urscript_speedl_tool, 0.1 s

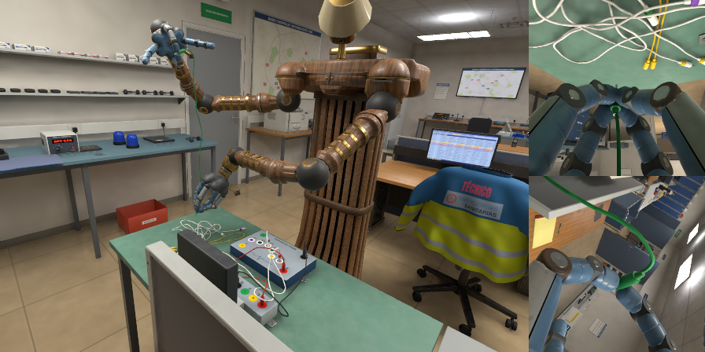R -314 -103 1063, 48 39 -79, -7 -88 -48, 4, tips 0 -10 162, 129 0 171, 0 13 163, -115 0 177. L -260 514 1101, -54 81 -22, 79 40 -46, 5, tips 0 11 177, 12 0 179, 1 -14 178, -13 1 178. Base. Camera 661, 2 30 95, 100 -5 0

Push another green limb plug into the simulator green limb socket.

speedl(in_tool([-0.024, -0.146, 0.151, 0.00, 0.00, 0.00]), a=5) # right
rq_move(255) # right
set_thumb([0.000, 0.000, 0.000]) # right
set_index([0.000, 0.000, 0.000]) # right
set_middle([0.000, 0.000, 0.000]) # right
set_ring([0.000, 0.000, 0.000]) # right
speedl(in_tool([0.034, 0.146, -0.110, -0.08, 0.31, 0.23]), a=5) # left
rq_move(255) # left
set_thumb([0.000, 0.000, 0.000]) # left
set_index([0.000, 0.000, 0.000]) # left
set_middle([0.000, 0.000, 0.000]) # left
set_ring([0.000, 0.000, 0.000]) # left
set_base([0.000, 0.000, 0.00])
